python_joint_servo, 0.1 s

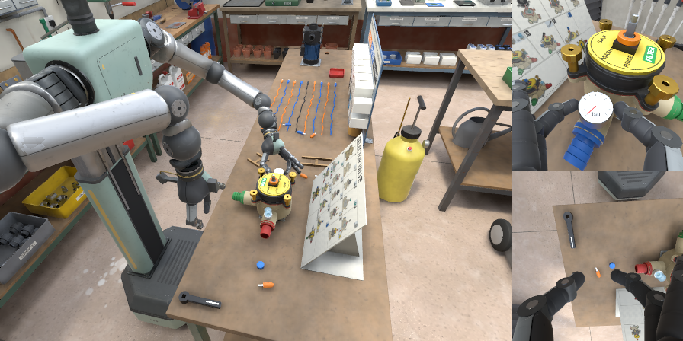R joints 112 59 -109 120 -84 9 60, 453 -298 289, 1 0 -100, -1 100 0, 32, tips 0 -26 145, 23 98 133, 0 24 147, -23 103 129. L joints 31 46 -51 88 -37 11 127, 580 101 112, 33 -81 -49, -92 -39 1, 42, tips 0 29 144, 23 -90 140, 0 -31 146, -23 -87 141. Torso joints 819. Base. Camera 723 -735 857, -20 73 -65, 97 23 -5
right.servo_j([1.961, 1.025, -1.908, 2.102, -1.461, 0.162, 1.042])
right.gripper.move(0.032)
right.move_thumb(0.000, -0.026, 0.145)
right.move_index(0.023, 0.098, 0.133)
right.move_middle(0.000, 0.024, 0.147)
right.move_ring(-0.023, 0.103, 0.129)
left.servo_j([0.546, 0.795, -0.895, 1.536, -0.646, 0.192, 2.223])
left.gripper.move(0.042)
left.move_thumb(0.000, 0.029, 0.144)
left.move_index(0.023, -0.090, 0.140)
left.move_middle(0.000, -0.031, 0.146)
left.move_ring(-0.023, -0.087, 0.141)
torso.move(0.819)
base.move(0.000, 0.000, 0.000)

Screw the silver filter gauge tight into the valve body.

right.servo_j([1.961, 1.024, -1.908, 2.100, -1.461, 0.162, 1.040])
right.move_thumb(0.000, -0.025, 0.145)
right.move_index(0.023, 0.103, 0.129)
right.move_ring(-0.023, 0.102, 0.129)
left.servo_j([0.342, 0.809, -0.809, 1.747, -0.388, -0.114, 2.352])
left.gripper.move(0.037)
left.move_thumb(0.000, 0.027, 0.144)
left.move_index(0.023, -0.103, 0.129)
left.move_middle(0.000, -0.027, 0.146)
left.move_ring(-0.023, -0.103, 0.129)
